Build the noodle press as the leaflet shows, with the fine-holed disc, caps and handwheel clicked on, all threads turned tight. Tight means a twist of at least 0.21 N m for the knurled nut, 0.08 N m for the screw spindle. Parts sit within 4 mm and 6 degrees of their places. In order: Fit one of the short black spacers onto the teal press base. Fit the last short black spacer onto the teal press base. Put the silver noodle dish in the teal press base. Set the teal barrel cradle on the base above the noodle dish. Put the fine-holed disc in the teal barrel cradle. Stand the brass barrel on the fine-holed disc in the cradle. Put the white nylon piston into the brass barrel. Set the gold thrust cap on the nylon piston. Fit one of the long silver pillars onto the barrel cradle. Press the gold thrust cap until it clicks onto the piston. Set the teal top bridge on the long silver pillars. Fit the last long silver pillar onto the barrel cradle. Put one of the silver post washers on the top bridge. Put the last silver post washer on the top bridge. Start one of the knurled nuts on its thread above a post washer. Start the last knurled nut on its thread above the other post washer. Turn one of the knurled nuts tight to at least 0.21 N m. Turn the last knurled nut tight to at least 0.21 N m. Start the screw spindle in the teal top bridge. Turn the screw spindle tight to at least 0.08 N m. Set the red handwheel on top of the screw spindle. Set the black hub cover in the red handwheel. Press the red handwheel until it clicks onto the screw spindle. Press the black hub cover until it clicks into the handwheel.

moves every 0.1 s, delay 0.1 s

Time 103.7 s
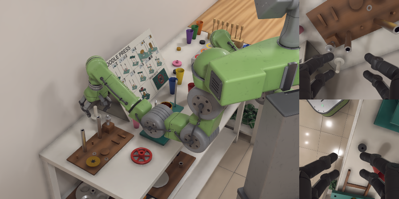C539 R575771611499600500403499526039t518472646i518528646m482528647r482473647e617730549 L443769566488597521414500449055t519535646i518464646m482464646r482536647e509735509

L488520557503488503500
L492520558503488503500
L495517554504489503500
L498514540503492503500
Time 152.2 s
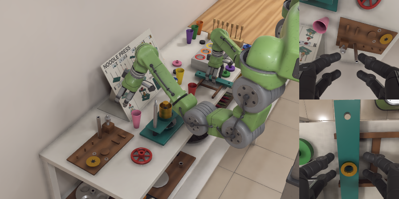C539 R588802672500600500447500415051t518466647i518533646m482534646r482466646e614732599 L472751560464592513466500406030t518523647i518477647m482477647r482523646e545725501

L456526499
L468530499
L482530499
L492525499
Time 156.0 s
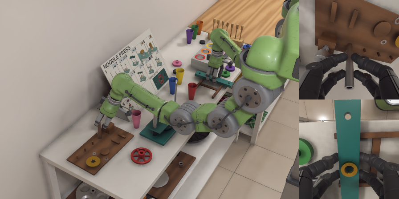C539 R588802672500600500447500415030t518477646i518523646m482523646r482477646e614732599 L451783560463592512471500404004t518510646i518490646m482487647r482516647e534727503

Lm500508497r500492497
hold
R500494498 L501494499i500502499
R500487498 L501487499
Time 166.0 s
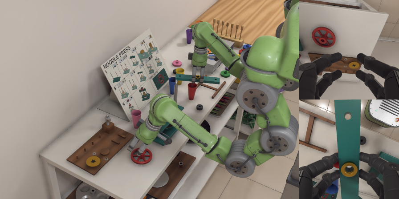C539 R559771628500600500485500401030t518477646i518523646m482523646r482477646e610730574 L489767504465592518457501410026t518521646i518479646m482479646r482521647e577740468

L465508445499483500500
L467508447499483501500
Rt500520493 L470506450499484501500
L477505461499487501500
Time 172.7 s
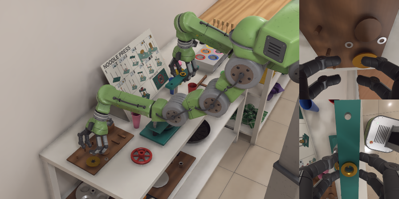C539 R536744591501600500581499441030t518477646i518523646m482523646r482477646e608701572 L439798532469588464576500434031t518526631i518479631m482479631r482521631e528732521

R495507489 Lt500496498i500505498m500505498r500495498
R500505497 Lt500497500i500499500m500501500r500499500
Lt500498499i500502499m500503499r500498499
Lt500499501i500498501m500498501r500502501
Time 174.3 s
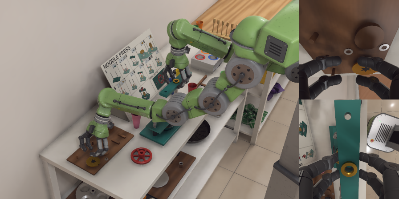C539 R528748585501600500583499444030t518477646i518523646m482523646r482477646e603702570 L440803532469588464575500434025t518520631i518480631m482480631r482520630e528732521

R480506493 L501506500501500500500
R484506494
R491505496
R497505499
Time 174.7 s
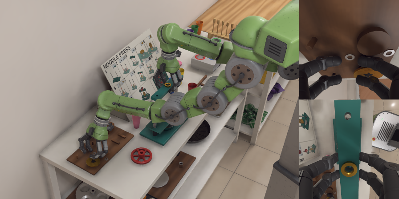C539 R520751583501600500583499445030t518477646i518523646m482523646r482477646e595701569 L439805533469589465575500434025t518521630i518480630m482480631r482520630e527731522

R501505500 Li500499501
R502506500
hold
hold
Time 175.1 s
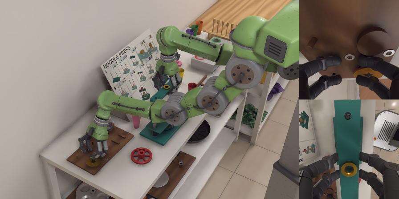C539 R520754582501600500583499445030t518477646i518523646m482523646r482477646e594702569 L439805533469589465575500434025t518521630i518480630m482480631r482520630e527731522

Li500498501
hold
Lt500497501i500502501m500503500r500497500
L503500499t500495500i500504500m500505500r500495500
L504501500i500505500m500505500
Lt500496500i500505500m500505500r500495500
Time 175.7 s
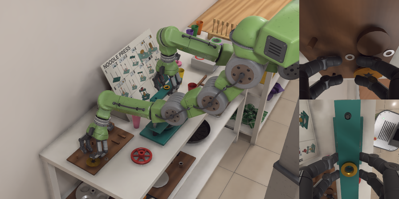C539 R520754583501600500583499445030t518477646i518523646m482523646r482477646e595703569 L439805533469589465575500434020t518517631i518482630m482483631r482517630e527731521

Lt500497500i500505500m500505500r500495500
Li500505500m500505500r500495500
Lt500497500i500505500m500505500r500495500
Lt500497500i500505500m500505500r500495500
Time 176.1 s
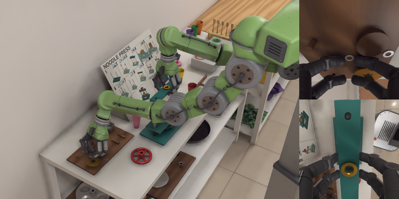C539 R520754582501600500583499445030t518477646i518523646m482523646r482477646e595703569 L440805533469589465575500434012t518514630i518487630m482489631r482511630e527732521

Lt500496500i500505500m500505500r500495500
Lt500501500i500499500m500505500r500495500
Lt500499499i500503499m500502499r500499499
R501499500 Lt500497498i500506497m500504497r500496497
R502501500 Lm500504496
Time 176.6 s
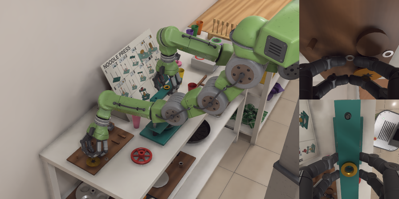C539 R520754583501600500583499445030t518477646i518523646m482523646r482477646e595703569 L440805533469589465575500434010t518514630i518488630m482493631r482507631e527732521

R502503500 Lt500495498m500504497
R502504500 Lr500496498
R501504500
R501504500
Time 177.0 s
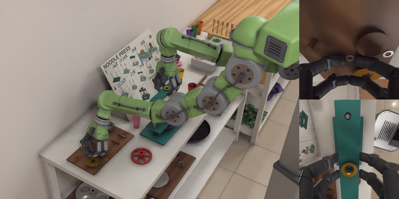C539 R520755583501600500583499445030t518477646i518523646m482523646r482477646e595704569 L440805533469589465575500434010t518514630i518488630m482494630r482506630e527732522

R501504500
hold
hold
hold
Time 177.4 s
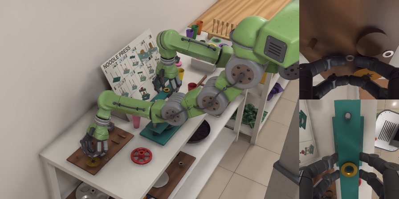C539 R520757583501600500583499445030t518477646i518523646m482523646r482477646e595705569 L440805533469589465575500434010t518514630i518488630m482494630r482506630e527732521

R502501499
R502503499
R502504500
R501503500
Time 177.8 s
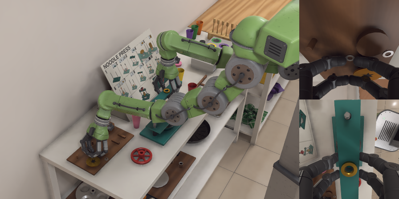C539 R520758582501600500583499445030t518477646i518523646m482523646r482477646e595705569 L440805533469589465575500434010t518514630i518488630m482494630r482506630e527732521

R501502500
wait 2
Rt500521491r500529488
R502500500t500516494i500477491m500477491r500522492
Rt500505499i500492498m500492498r500508498
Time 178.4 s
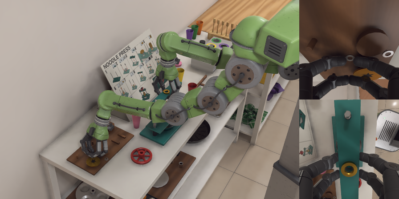C539 R520760583501600500583499445029t518477646i518523646m482523646r482477646e595706569 L440805533469589465575500434010t518514630i518488630m482494630r482506630e527732522

Rt500499500i500501500m500501500r500499500
Rt500499500i500501500m500501500r500499500
Rt500498500i500501500m500501500r500499500
Rt500498500i500502500m500502500r500498500
Rt500495500i500505500m500505500r500495500
Ri500505500m500505500r500495500
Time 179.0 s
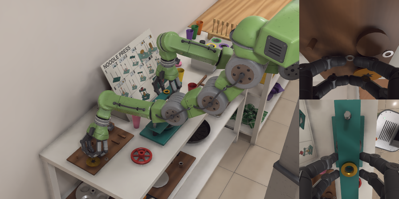C539 R520760583501600500583499445035t518474646i518526646m482526646r482474646e595706569 L440805533469589465575501434010t518514630i518488631m482494630r482506630e527732522

hold
Rt500498500
Rt500499500
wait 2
R501488500 L502497499
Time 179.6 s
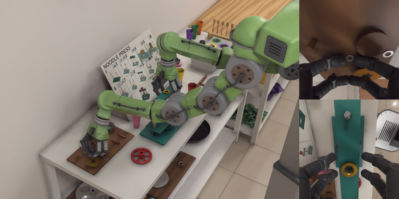C539 R520760583501600500583499445045t518469646i518531646m482531646r482469646e595706569 L440805533469589465575500434010t518514630i518488631m482494630r482506630e527732522

R502477500 L503492499
R505469502 L503484500t500497499r500497498
R511470506 L506477502500501500500t500498499i500505497m500502499r500498499
R523475515 L514470507500504500500
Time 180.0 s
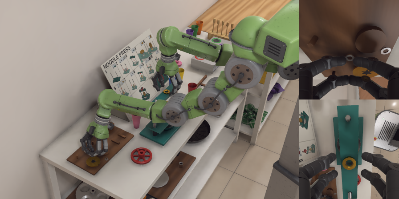C539 R520752583501600500583499445045t518469646i518531646m482531646r482469646e595702569 L440802533469589465575500434010t518513631i518488631m482494630r482506630e528732521

R534484523 L524465512500507500500
R544494531 L532460517500509500500i500504498
R550501536 L536455519500509500500t500497498i500505498
R553507538501500499500 L538452519500509500500t500496498m500503498r500497498
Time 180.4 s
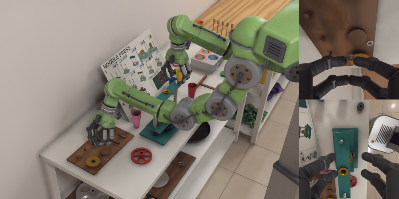C539 R532745592500600500583500445045t518469646i518531646m482531646r482469646e605701572 L448789537466589469569501428010t518514631i518488630m482494630r482506630e537736519

R552511538 L537452518500507500500m500504498r500496498
R551514537 L538453516500505499500i500506497
R550515537e529519506 L540455515500503499500
R550517537e527520506 L545461518500504499500t500496498e509492502
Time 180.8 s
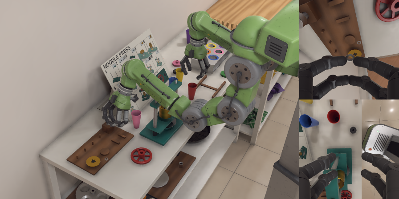C539 R553749608500600501583500445045t518469646i518531646m482531646r482469646e620707575 L464769545462589473561502421010t518514631i518488631m482494630r482506630e547736519

R551518538 L550467521500506499500
R550519538 L553474523500508499500
R549518538 L553477524500509499500
R549519537 L548482522500508499500
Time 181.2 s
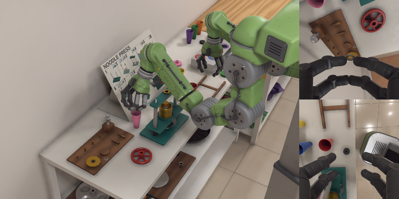C539 R574756623500600500583500445045t518469646i518531646m482531646r482469646e631715577 L483755553461589477554502416010t518514631i518488631m482494630r482506630e556734518

R549518536 L540487518500507499500
R549517536 L526495512500505499500
R548517536 L513502506500503499500
R546515535 L505503502r500497499
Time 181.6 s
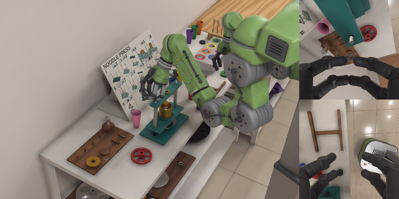C539 R594764639500600500583500445045t518469646i518531646m482531646r482469646e638721579 L500749561459589482544502410010t518514631i518488631m482494630r482506630e563731517

R543513532 Lt500497498i500504498m500502499r500498499
R534510525500500500500 L500500499
R524507516
R512503508
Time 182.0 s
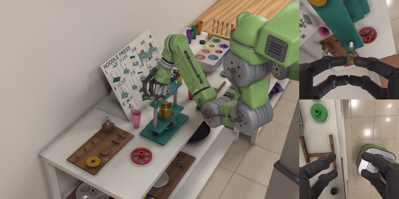C539 R612770652500600499583499445045t518469646i518531646m482531646r482469646e642725584 L501750562459590482544502410010t518514631i518488631m482494630r482506630e564731516

hold
hold
hold
hold
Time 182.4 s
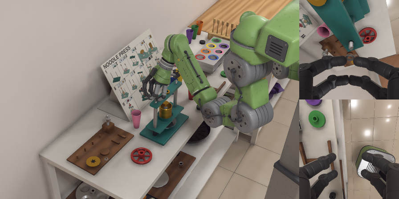C539 R615771655500600500583499445045t518469646i518531646m482531646r482469646e643726585 L501750562459590482544502410010t518514631i518488631m482494630r482506630e564731516

hold
R500499499
R499499498
hold
hold
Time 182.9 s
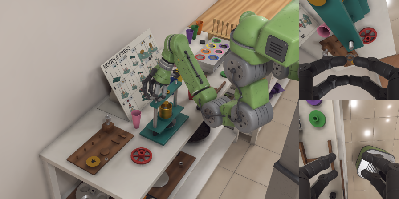C539 R615771654501600500583499445045t518469646i518531646m482531646r482469646e643726585 L501750562459590482544502410010t518514631i518488631m482494630r482506630e564731516

hold
R500500499 L505503501499500499500
L509505502
L508506501500499499500
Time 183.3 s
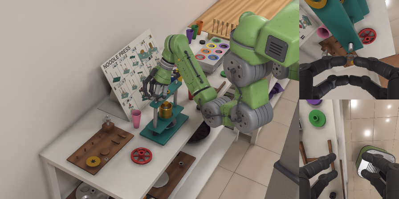C539 R614771654501600500583499445045t518469646i518531646m482531646r482469646e643726585 L502751562460590481544501410010t518514631i518488631m482494630r482506630e564731517

L504505500e501500499
L501505499e501499500
L500504499e501500500
L500503499e500500500
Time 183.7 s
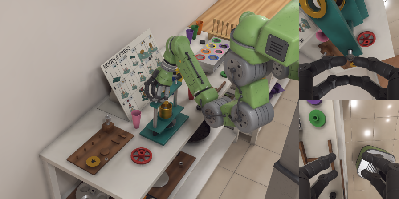C539 R614771654501600500583499445045t518469646i518531646m482531646r482469646e643726585 L503753563461590481545501410010t518514631i518488631m482494630r482506630e565731516

hold
hold
hold
L500503499
L500506499
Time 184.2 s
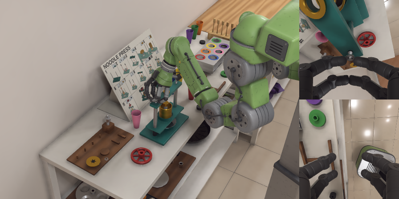C539 R614771654501600500583499445045t518469646i518531646m482531646r482469646e643726585 L503754563461590481544501410010t518514631i518488631m482494630r482506630e565731516

Re500501501 L500507499e501501498
L501506499e502500498
Re500502501 L501504499e501499498
hold
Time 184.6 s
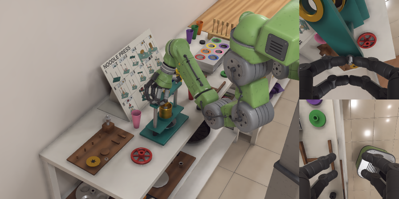C539 R614771654501600500583499445045t518469646i518531646m482531646r482469646e643726585 L503757563461590481545501411010t518514631i518488631m482494630r482506630e565732515

hold
Li500505498
Lt500498499i500503498m500502499r500498499
Lt500499500i500501500m500501500r500499500
Lt500501500i500499500m500499500r500501500
Lt500502500i500498500m500499500
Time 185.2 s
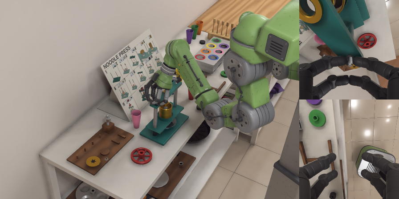C539 R614771654501600500583499445045t518469646i518531646m482531646r482469646e643726585 L503757563461590481544501410009t518513631i518488631m482494630r482507630e565731515

Lt500503500i500497500m500498500r500502500
Lt500503500i500496500m500497500r500503500
Lt500505500i500494500m500493500r500507500
Lt500505500i500494500m500492500r500508500
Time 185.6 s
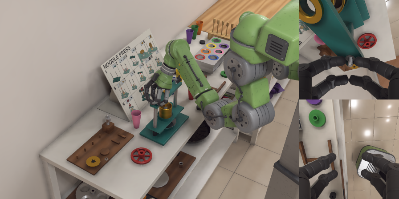C539 R614771654501600500583499445045t518469646i518531646m482531646r482469646e643726585 L503757563461590481544501410014t518516630i518486630m482491630r482509630e565731515

Li500497500
hold
Lt501501501
Lt500499500
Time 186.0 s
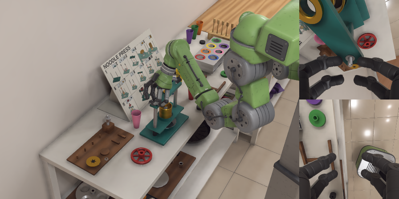C539 R614771654501600500583499445045t518469646i518531646m482531646r482469646e643726585 L503757563461590481544501410023t518520630i518482630m482484630r482516630e565731515

Lt500498500
Li500501500
Lt500497500
Li500503499m500502499r500497499
L501499497m500503499
L502499495t500499500
L503499494t500500501i500499501m500498501r500502501
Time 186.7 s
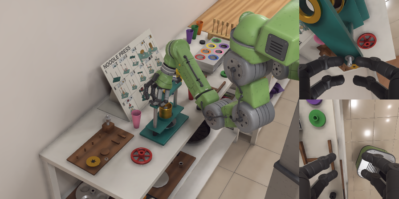C539 R614771654501600500583499445045t518469646i518531646m482531646r482469646e643726585 L503757562461590481544501410017t518517630i518484629m482485630r482514630e566732514

L503499494
hold
hold
L499500501
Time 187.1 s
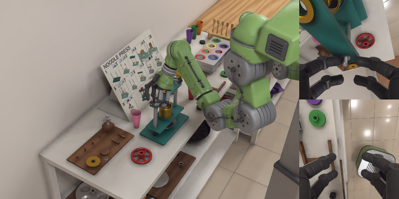C539 R614771654501600500583499445045t518469646i518531646m482531646r482469646e643726585 L504757561461590481544501410019t518517631i518481631m482483631r482516630e566732513

L498500503i500502500
L498500503
hold
hold
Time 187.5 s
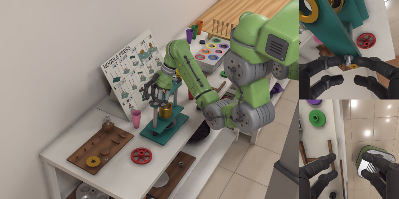C539 R614771654501600500583499445045t518469646i518531646m482531646r482469646e643726585 L503757562461590481545501410018t518517631i518483631m482483631r482516630e566732514

hold
Rt500505500i500496500m500496500r500504500 L501490499t500501500
L500481498
Rt500505500i500496500m500496500r500504500 L494482494500498500500
Rt500502500i500497500m500497500r500503500 L485490488499494500500
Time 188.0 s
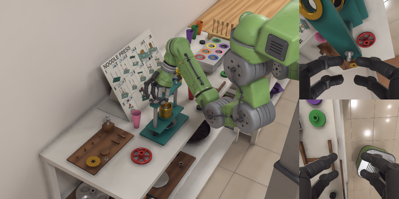C539 R614771654501600500583499445039t518473646i518528646m482528646r482472646e643726585 L503753562461590481544501410018t518517631i518483631m482483631r482516630e565729515

Rt500509498i500487497m500486497r500513497 L472496479499488500500t500499500
Rt500501500i500499500m500498500r500501500 L462501471500483501500
Rt500498501m500502501 L456508466500479501500
Ri500505502r500495502 L455515466499478501500
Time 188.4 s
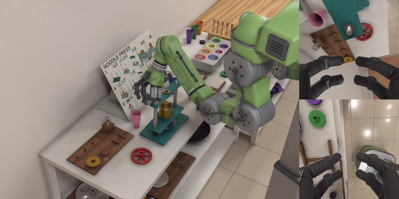C539 R614771654500600500583499445025t518479645i518520645m482519645r482480645e643726585 L493751554464590475558500419018t518517631i518483631m482483631r482516630e560727516

L459527470499479501500
Rm500501500 L465537475499480501500
L470545478500483501500
L473549478500486502500
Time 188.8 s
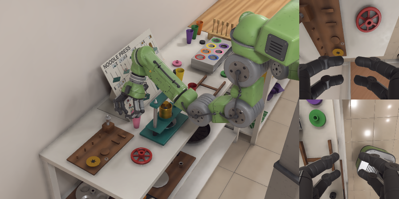C539 R614771654501600500583499445034t518475647i518525647m482525647r482475647e643726585 L476762542474589464580499440017t518517631i518483631m482483631r482516630e549731519

L473551476500488502500
L471549475500489501500
L471545475500490501500
L474541476500491501500
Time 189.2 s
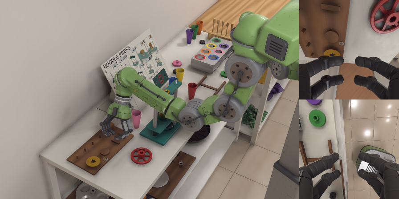C539 R614771654501600500583500445034t518475647i518525647m482525647r482475647e643726585 L464782532481589458590499456017t518517631i518483631m482483631r482517630e542736518

L481532482500494502500
L489522489500497502500
L496511495
L500504499
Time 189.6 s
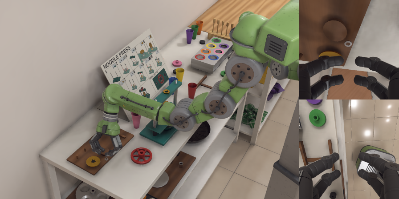C539 R614771654501600500583499445034t518475647i518525647m482525647r482475647e643726585 L455796524484588455594499466017t518517631i518483631m482483631r482517630e534736518

hold
L501499500501500500500
hold
hold
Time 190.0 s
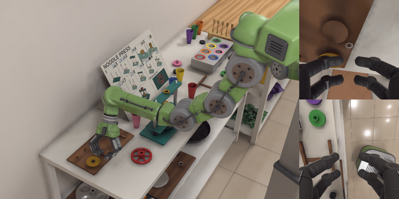C539 R614771654501600500583499445034t518475647i518525647m482525647r482475647e643726585 L455797524484588456594500466017t518517631i518483631m482483631r482517631e534736518

L501507500t500503500i500497500m500498500r500503500
L501514500t500504500i500496500m500496500r500504500
L501516500m500497500
L501513500
